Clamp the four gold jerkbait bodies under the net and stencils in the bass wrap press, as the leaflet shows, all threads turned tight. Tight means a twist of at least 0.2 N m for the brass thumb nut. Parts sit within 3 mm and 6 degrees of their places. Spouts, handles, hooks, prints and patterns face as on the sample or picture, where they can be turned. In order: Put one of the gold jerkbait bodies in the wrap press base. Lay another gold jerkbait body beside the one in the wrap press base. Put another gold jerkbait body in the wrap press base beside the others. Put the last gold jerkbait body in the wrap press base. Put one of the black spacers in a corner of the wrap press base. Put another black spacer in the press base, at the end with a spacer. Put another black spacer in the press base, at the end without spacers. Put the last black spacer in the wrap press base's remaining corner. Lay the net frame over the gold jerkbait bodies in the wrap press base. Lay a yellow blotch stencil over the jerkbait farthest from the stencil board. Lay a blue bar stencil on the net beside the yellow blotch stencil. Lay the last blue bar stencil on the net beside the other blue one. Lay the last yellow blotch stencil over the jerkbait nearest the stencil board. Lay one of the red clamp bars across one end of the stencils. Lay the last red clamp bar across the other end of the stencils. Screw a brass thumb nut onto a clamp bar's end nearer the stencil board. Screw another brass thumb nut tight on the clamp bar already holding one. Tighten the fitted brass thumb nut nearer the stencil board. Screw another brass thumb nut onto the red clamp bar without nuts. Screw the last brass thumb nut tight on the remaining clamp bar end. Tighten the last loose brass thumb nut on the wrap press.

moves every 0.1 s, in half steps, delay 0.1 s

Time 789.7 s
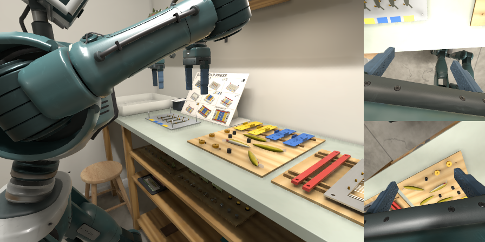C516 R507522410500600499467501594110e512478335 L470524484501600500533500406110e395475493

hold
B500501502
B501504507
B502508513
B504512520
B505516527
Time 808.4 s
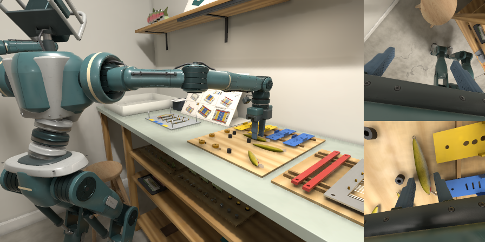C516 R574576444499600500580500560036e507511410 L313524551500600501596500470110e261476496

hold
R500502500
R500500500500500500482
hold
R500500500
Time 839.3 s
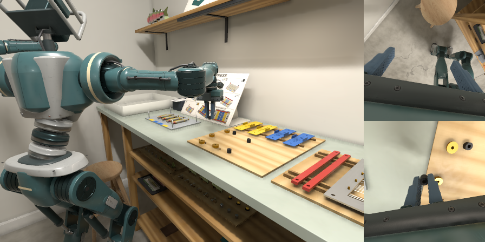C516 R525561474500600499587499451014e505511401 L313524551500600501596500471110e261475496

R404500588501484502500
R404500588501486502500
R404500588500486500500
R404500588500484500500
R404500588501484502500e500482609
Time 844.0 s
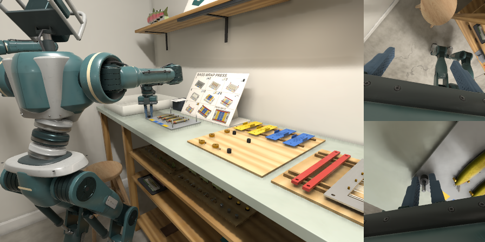C516 R444578547499600500600501495024e487511486 L313524551500600501596500470110e261475496

hold
R500490500
R500474500
R508452493500496500500
R524436480500488500500
R552442461500482500508
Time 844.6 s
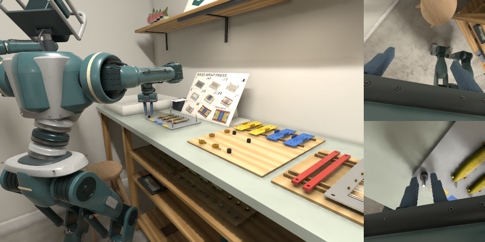C516 R444572547499600500600501496024e488509485 L313524551500600501596500471110e261475496

R581466440500480500500
R599488426500480500500
R605498421500480500500
R605500421499480498500e551498393
R603500422499478498500
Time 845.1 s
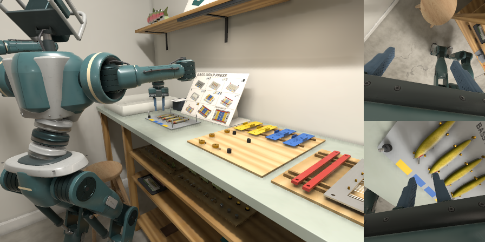C516 R465564531499600501599501514032e503506465 L314524551500600501596500470110e261476496

R603500422497478499500
R605502421498478501500
R603502422500478500500
R603500422499478498500
R603500422499478498500
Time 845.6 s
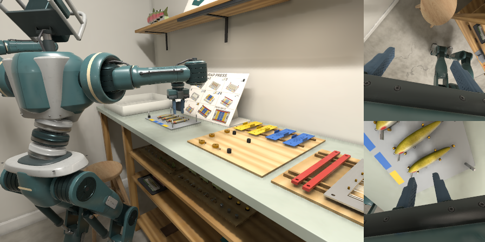C516 R493564510499600500594501534032e510507436 L313524551500600501596500471110e261476496

R605502421499478498500
R605502421499478498500
R603500422497478499500
R603500422498478501500
R603500422500478500500
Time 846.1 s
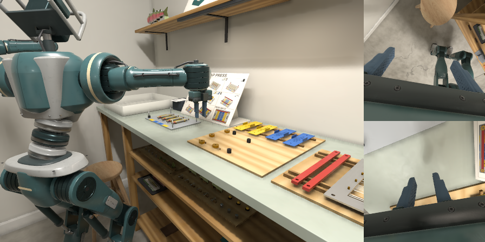C516 R521564489499600500586501552032e509510415 L313524551500600501596500471110e261476496

R603502422499480498500
R601504423499480498500
R590514431500480500500
R573528445500480500500
R549536464499482498500
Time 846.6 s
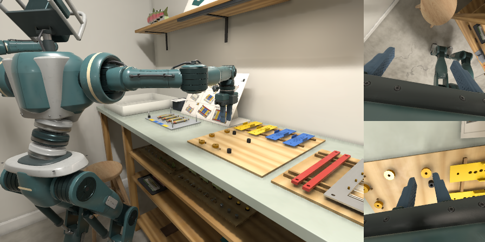C516 R548566469499600500575501567032e506510406 L313524551500600501596500470110e261476496

R523534483499488498500
R507522496499494498500
R500510500
hold
hold
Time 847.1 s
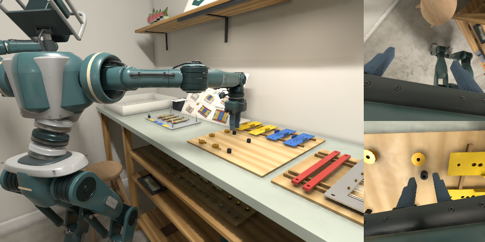C516 R554572464499600499568501573032e506510406 L313524551500600501596500471110e261476496

hold
R500510500
R500522500
R500526500
R501520502
R500512500
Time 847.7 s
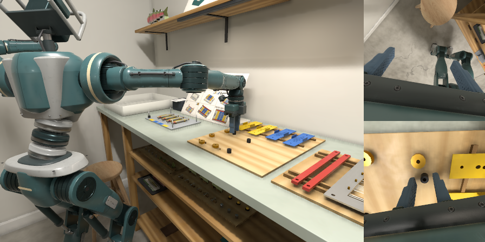C516 R554576464499600499568501573032e507510407 L313524551500600501596500470110e261476496

hold
hold
R500500500502498499476
hold
R500500500500500500500
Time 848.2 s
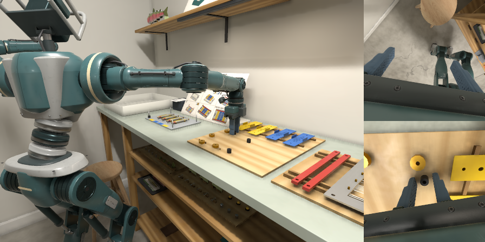C516 R554578464500600500568500574027e507510407 L313524551500600501596500471110e261476496

hold
hold
hold
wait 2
R500484500
R497466504
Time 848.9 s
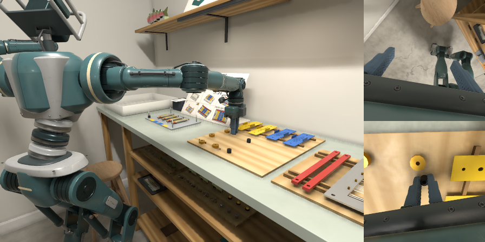C516 R554578464500600500568501574014e507510407 L313524551500600501596500471110e261476496

R488440516500496500500
R475424534500492500500
R456436562500492500500
R437462586498492501500
R429484600498490501500
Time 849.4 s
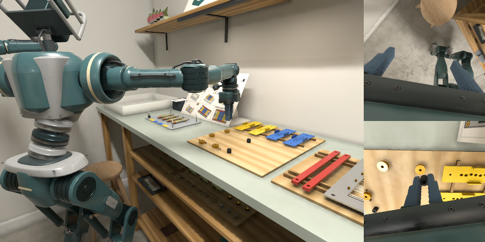C516 R547562474500600500564500577014e507510408 L313524551500600501596500471110e261476496

R427496601501492502500
R427500601501492502500
R427500601500492500500
R427500601500492500500e505494577 Le500500500
R427502601502492499500
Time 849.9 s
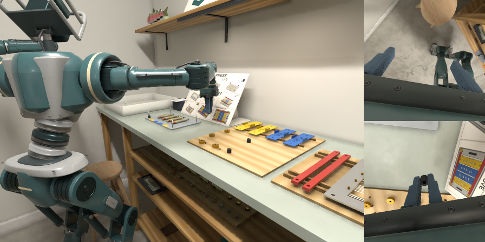C516 R527561500500600499558501582014e510510425 L313524551500600501596500470110e261476496

R427500601503492501500
R427500601501492502500
R427500601500492500500
R427500601500492500500
R429500600502492499500
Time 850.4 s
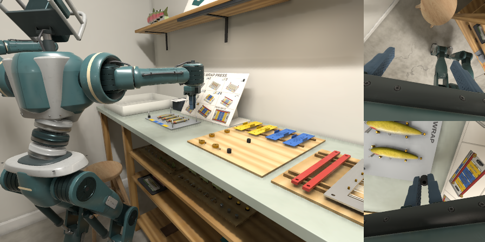C516 R508561527500600499551501586014e508509449 L313524551500600501596500470110e261475496

R429500600502492499500
R427500601500492500500
R427500601500492500500
R429500600502492499500
R431502596502494499500
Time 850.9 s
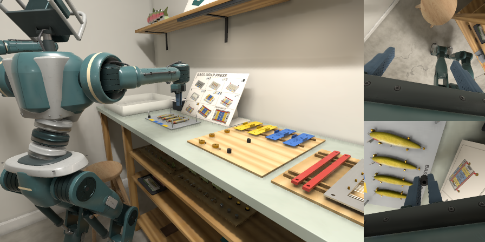C516 R488561554500600499545501589014e495509477 L313524551500600501596500471110e261475496

R440508582502494499500
R453516564502494499500
R473520539502494499500
R488520520
R497512506
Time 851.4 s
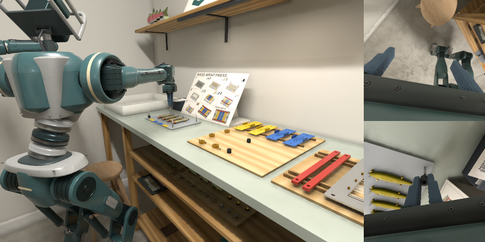C516 R476564571500600499540500592014e475510496 L313524551500600501596500470110e261475496

hold
R502500499
hold
hold
R500504500499500503500
R502508499
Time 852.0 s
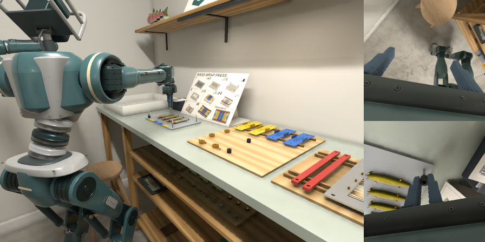C516 R476566572500600500540500592014e474511496 L313524551500600501596500471110e261476496

R502510499
R502510499
R500510500
R500512500
R500512500
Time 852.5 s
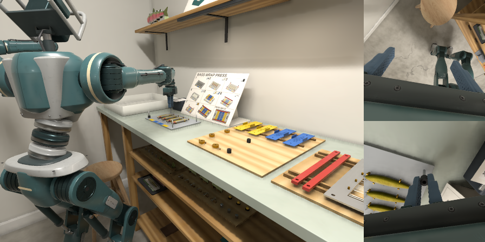C516 R476568571499600499540501592014e474512496 L313524551500600501596500471110e261476496

R500510500
R500510500
R500510500
R500512500
R500516500
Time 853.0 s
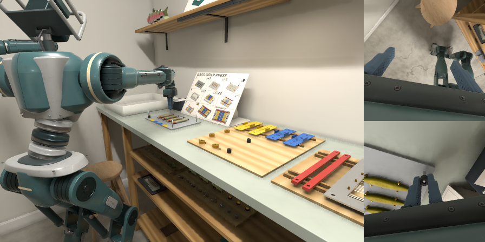C516 R476570571499600500540501592014e474513496 L313524551500600501596500470110e261476496

R500520500
R500524500
R500530500
R500534500
R501502502
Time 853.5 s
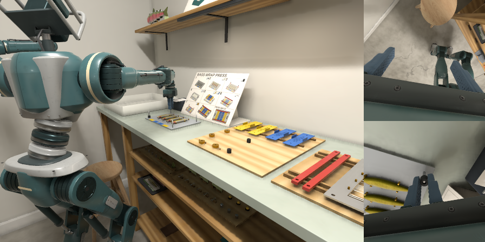C516 R476571571499600500540500592015e474514496 L313524550500600501596500470110e261475496

hold
hold
R500500500
hold
hold
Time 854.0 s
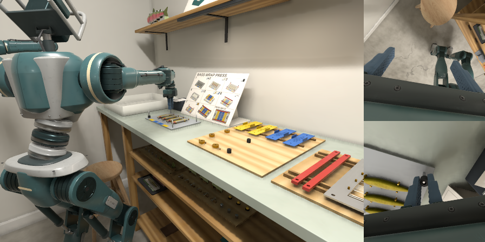C516 R476571572499600499540501592014e474513497 L313524551500600501596500471110e261476496

R497502499
R497504499
R497508499500498500500
R497512499
R497514499
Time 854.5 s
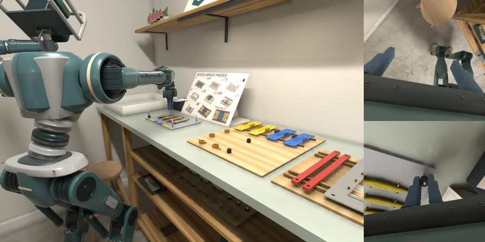C516 R475572571499600500539501592014e474514496 L313524551500600501596500470110e261476496

R497514499
R497512499500500500500
R498512501
R497512499
R497512499
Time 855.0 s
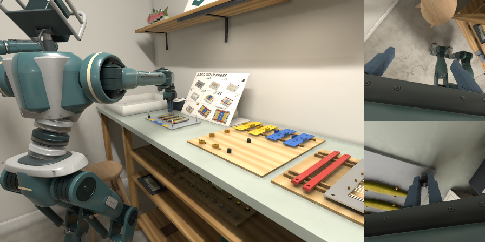C516 R475575571500600500539500592014e474515496 L314524551500600501596500470110e261476496

R497512499
R497512499
R497510499
hold
hold
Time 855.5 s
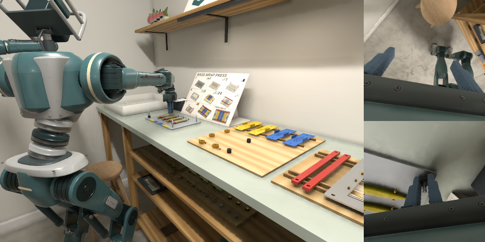C516 R475578571500600500539500592014e474517496 L314524551500600501596500471110e261476496

hold
R497500499500500500510
hold
hold
hold
R502490499
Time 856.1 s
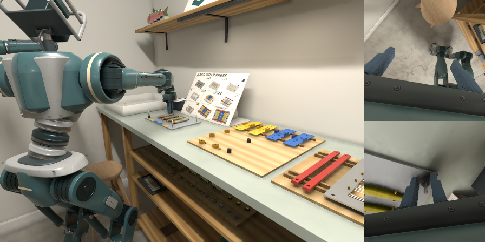C516 R475578571500600500539500592024e474517496 L313524551500600501596500471110e261476496

R502472499
R501450502
R500430500
R500430500
R500448500
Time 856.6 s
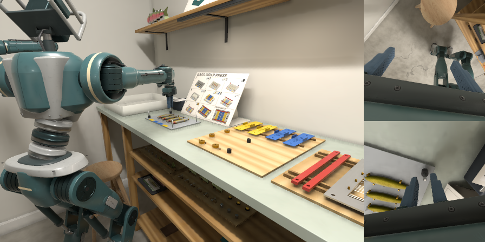C516 R475566571500600500539500592024e475512496 L313524551500600501596500471110e261476496

R498472501
R498488501498500501500
R500498500
hold
hold
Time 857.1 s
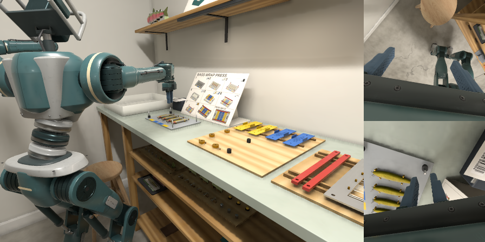C516 R475561571499600499539501592024e474508496 L313524551500600501596500470110e261476496

hold
hold
R502502499
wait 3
B499499500
B496494500
B491488500
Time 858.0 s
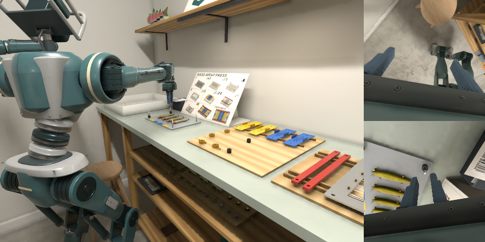C516 R475561571499600499539501592024e475509496 L313524551500600501596500471110e261476496

B486481500
B482476500
B479471500
B477468500
B475466500
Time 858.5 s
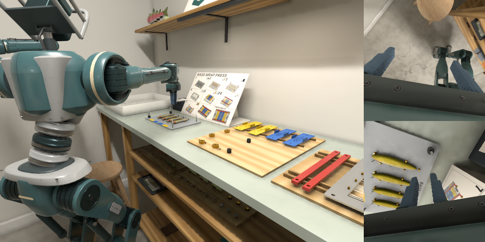C516 R483561561500600499539501592024e482509486 L321524540500600501596500471110e269476486

B474465500
B474464500
B476466500
B478469500
B480473500
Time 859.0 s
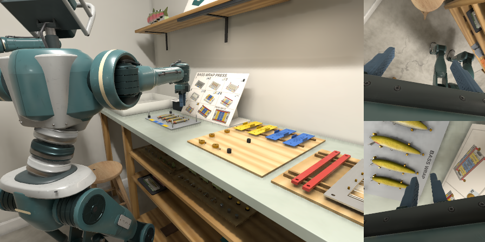C516 R497561542499600499539501592024e496509467 L335524521500600501596500470110e283476467

B483477500
B487482500
B492489500
B497495500
hold
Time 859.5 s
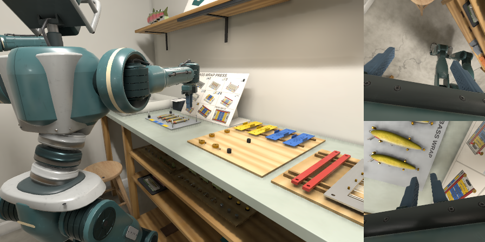C516 R506561531499600499539501592024e504509456 L344524510500600501596500470110e291476456

hold
hold
hold
R505500484
R510500463500498500508
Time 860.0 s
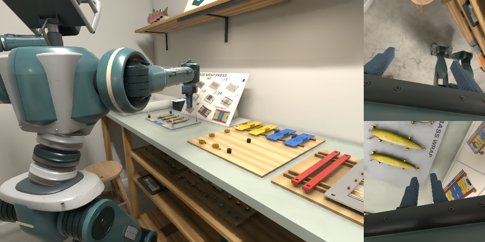C516 R505561531499600499539501592024e505509456 L344524510500600501596500470110e291476456

R520500432
R527500406500496500500
R532500387500494500500
R532500378
R534502373498496501500
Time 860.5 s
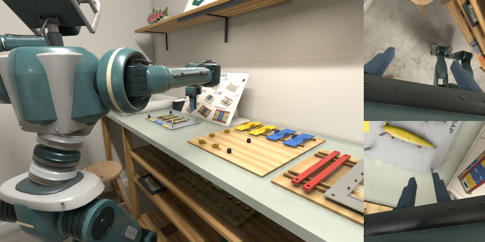C516 R511561512500600500536500593032e525509437 L344524510500600501596500470110e291476456

R534502373498494501500
R535500375498494501500
R535500375498494501500
R535500372498494501500
R535500372498494501500
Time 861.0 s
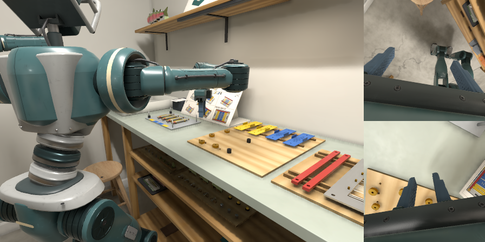C516 R520561478500600500532500595032e539510405 L344524510500600501596500471110e291476456

R536500374498496501500
R536502374498496501500
R536502374498494501500
R535502375500494500500
R533506375500494500500e450498374
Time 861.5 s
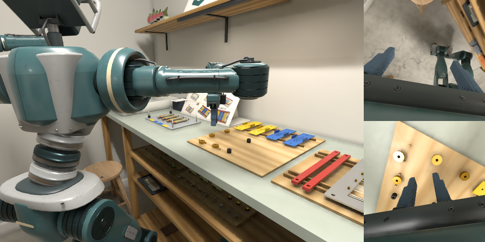C516 R529561445499600500527500596032e538509369 L344524510500600501596500471110e291476456

R533514380498494501500e443502385
R527532403498494501500e448498417
R520548432e462492446
R510548463499496498500e480496475
R504534486e493500492
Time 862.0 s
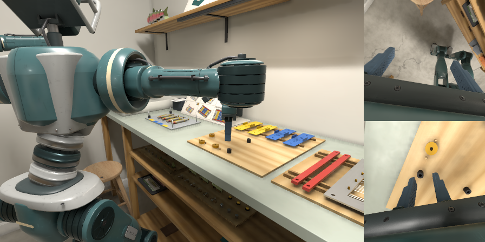C516 R537568417499600500523500597032e524508343 L344524510500600501596500470110e291476456

R501518497
hold
hold
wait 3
R501500502
hold
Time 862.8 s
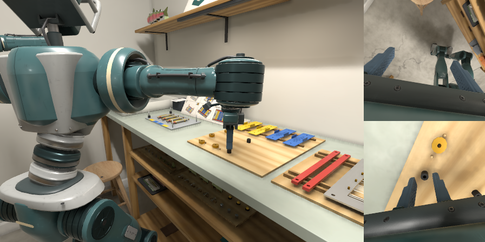C516 R537572415500600500522500598032e523508341 L344524510500600501596500470110e291475456

R501500502
hold
hold
R500510500498500501500
R499522498
R499526498
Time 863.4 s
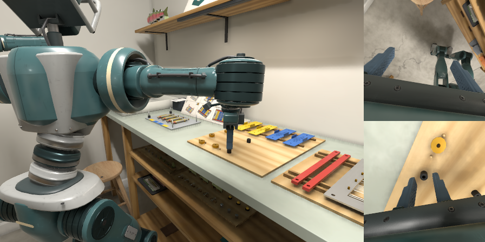C516 R537573416499600500522500598032e524508342 L344524510500600501596500470110e291475456

R500520500
R500512500
R500504500
hold
R500500500500500500476
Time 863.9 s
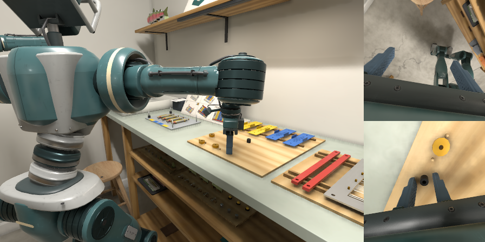C516 R537578416499600499522501598032e524508343 L344524510500600501596500470110e291475456

hold
hold
hold
hold
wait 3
R500484500
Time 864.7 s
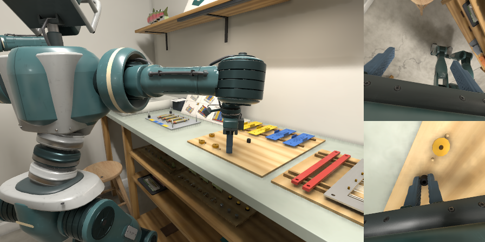C516 R537578416499600499522501598015e524508343 L344524510500600501596500470110e291475456

R497464504
R486438517500494500500
R474422537500488500500e518510524
R454436566500484500500e537512555
R438464591500484500500
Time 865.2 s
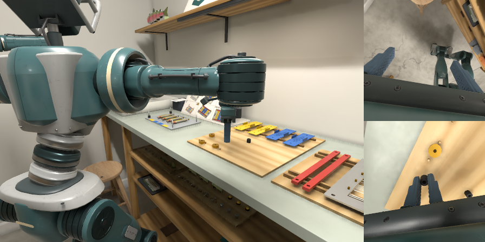C516 R535566419499600500517501598015e525508344 L344524510500600501596500471110e291475456

R428486602500486500500
R427496605501486502500
R427500605501486502500
R427500605500486500500
R427500605500486500500
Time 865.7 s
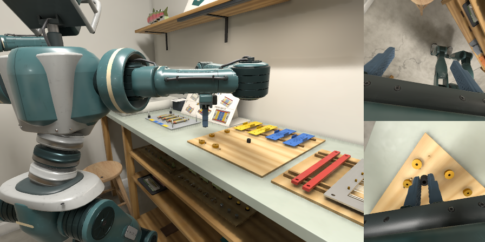C516 R517561445499600499504501600015e539510373 L344524510500600501596500471110e291476456

R427502605503488501500e502500635
R427500605503488501500e488496634
R427500605502486499500e477496630
R426502603500486500500
R429502600501488502500
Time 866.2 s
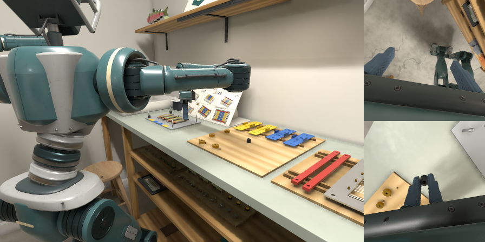C516 R497561473500600499492501600015e538510410 L344524510500600501596500470110e291475456

R440508587503490501500
R453514569502490499500
R473520542502490499500
R488520520
R497514506501496502500
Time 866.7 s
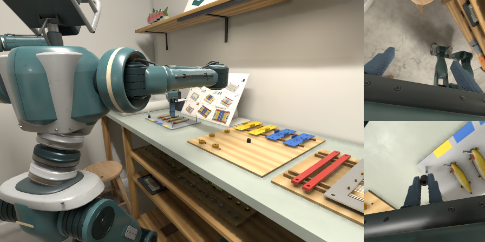C516 R483564493500600499482501598015e528511433 L344524510500600501596500470110e291475456

hold
R502500499500500500500
hold
hold
R500504500
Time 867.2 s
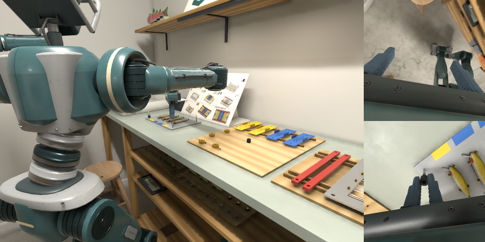C516 R482565494500600499480500598015e527512433 L344524510500600501596500471110e291475456

R500508500
R502512499
R502512499
R500512500
R500514500
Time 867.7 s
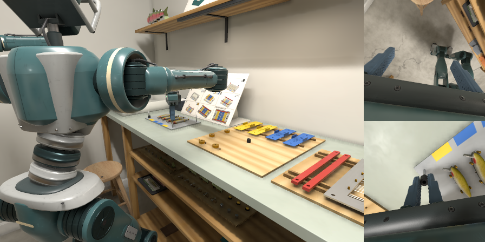C516 R482568494500600499480501598015e527513433 L344524510500600501596500471110e291475456

R500512500
R500512500
R500512500
R500512500
R500516500
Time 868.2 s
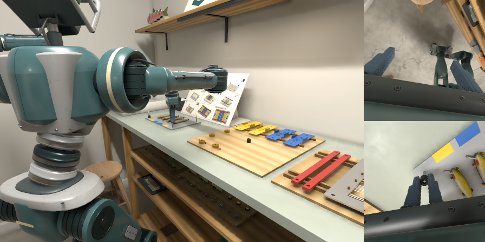C516 R482570494500600500480500598015e527514433 L344524510500600501596500470110e291475456

R500520500
R500526500
R500530500
R501500502
R501476502
